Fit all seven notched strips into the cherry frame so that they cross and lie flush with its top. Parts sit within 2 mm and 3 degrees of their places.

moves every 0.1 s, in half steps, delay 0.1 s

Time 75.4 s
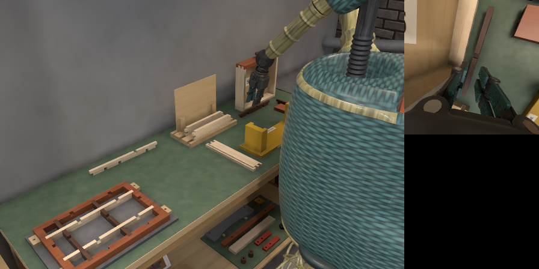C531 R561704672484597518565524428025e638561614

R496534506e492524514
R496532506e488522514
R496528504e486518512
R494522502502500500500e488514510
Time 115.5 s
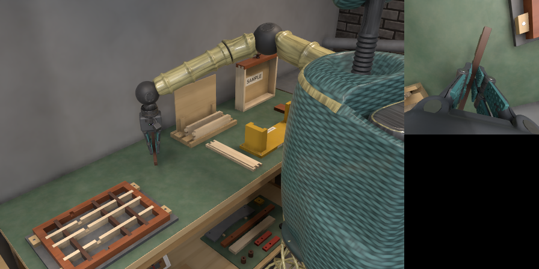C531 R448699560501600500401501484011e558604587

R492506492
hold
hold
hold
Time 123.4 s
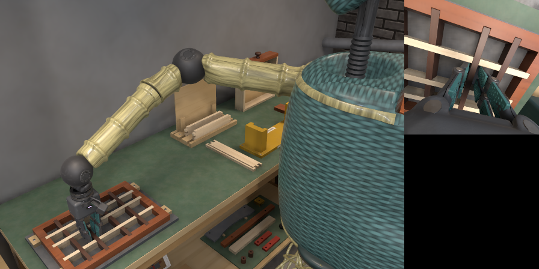C531 R409711462499600500427499431022e488610541

R500480502
R500458500500500500540e504480506
R500432500500500500540e506466508
R500418500500500500540e508458508
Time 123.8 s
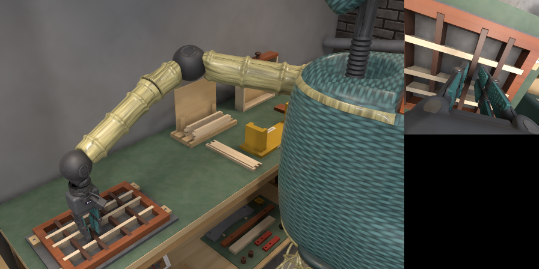C531 R409705462499600500427499431032e488608542

R498408500500500500540e510448506
R502414500500500498540e510454504
R500426500500500498536e510460504
R500444500e506474502
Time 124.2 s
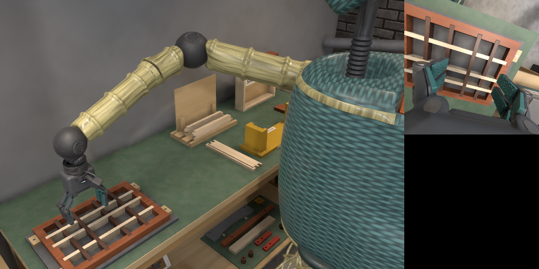C531 R409686462499600500427499431110e490598544

R500460500
R500474500
hold
hold
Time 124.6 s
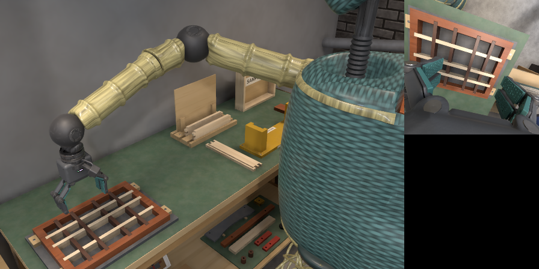C531 R409678462499600500427500431112e491593544

R500500500
hold
hold
hold
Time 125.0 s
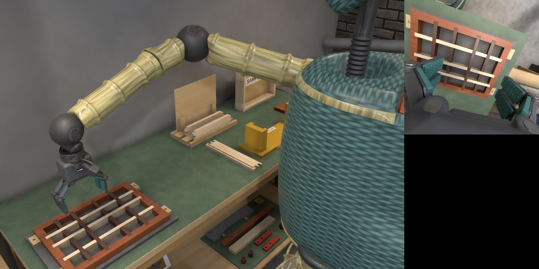C531 R409678462499600500427500431112e491593544

hold
hold
hold
hold
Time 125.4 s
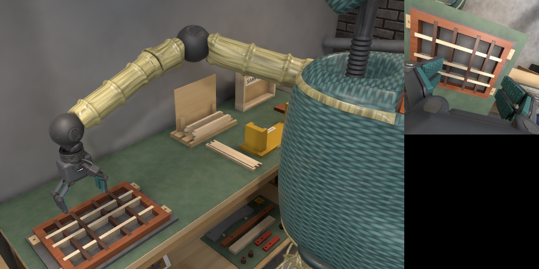C531 R409678462499600500427500431112e491593544

hold
hold
hold
hold
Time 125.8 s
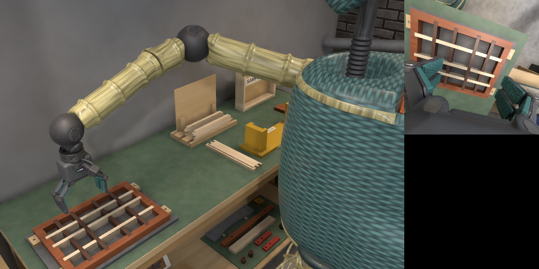C531 R409678462499600500427500431112e491593544

done
